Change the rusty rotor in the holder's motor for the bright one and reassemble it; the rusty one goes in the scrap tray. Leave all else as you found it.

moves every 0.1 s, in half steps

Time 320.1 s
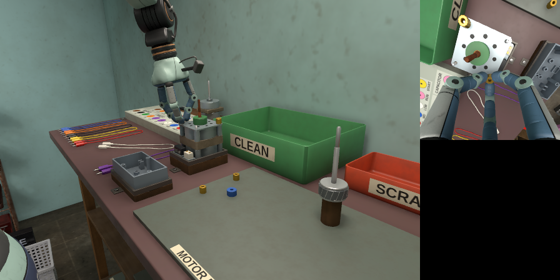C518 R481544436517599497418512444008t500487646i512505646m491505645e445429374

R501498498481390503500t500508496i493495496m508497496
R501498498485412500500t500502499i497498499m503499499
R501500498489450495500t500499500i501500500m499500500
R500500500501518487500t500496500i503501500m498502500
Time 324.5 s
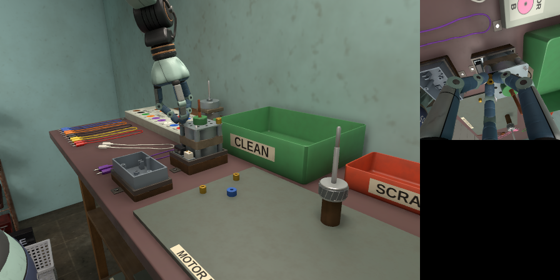C518 R481544436517598497598483499009t500489646i510507645m489506647e445429374

R500500500479384504500
R500500500479384504500
R500500500481384505500
R500500500479384504500i492493495
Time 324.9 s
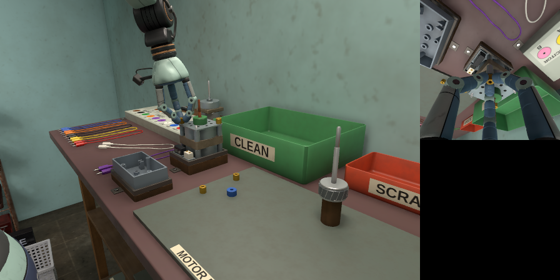C518 R481544436517598498564491577008t500488646i510507645m489506647e445429374

R500500500479382504500
R500500500479384504500
R500500500479384504500
R500500500479384504500
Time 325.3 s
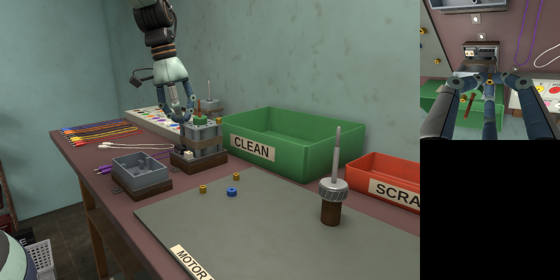C518 R481544436517598498482506598008t500488646i510506645m489505647e445429374

R500500500479382504500i493494497m515494492
R500500500479384504500
R500500500479384504500
R500500500479382504500
